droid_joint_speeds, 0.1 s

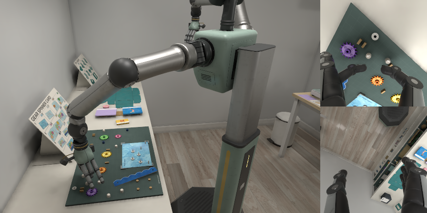R joints -33 147 29 79 -81 47 24, 557 -403 488, 0 0 -100, 0 100 0, 126, tips 0 -75 145, 23 74 147, 0 74 147, -23 74 147. L joints 69 94 -111 79 -52 8 -102, 249 698 47, -5 0 -100, 100 1 -5, 30, tips 0 25 129, 23 -98 133, 0 -23 131, -23 -100 131. Torso joints 831. Base. Camera -521 987 744, 65 -63 -42, -69 -72 1

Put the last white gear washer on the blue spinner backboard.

[0.00, 0.00, 0.00, 0.00, 0.00, 0.00, 0.00, 0.00, 0.000, 0.000, 0.000, 0.000, 0.000, 0.000, 0.000, 0.000, 0.000, 0.000, 0.000, 0.000, -0.22, -0.31, -0.08, -0.83, 0.17, 0.52, -0.73, 0.77, 0.000, 0.000, 0.000, 0.000, 0.000, 0.000, 0.000, 0.000, 0.000, 0.000, 0.000, 0.000, 0.000, 0.000, 0.000, 0.00]
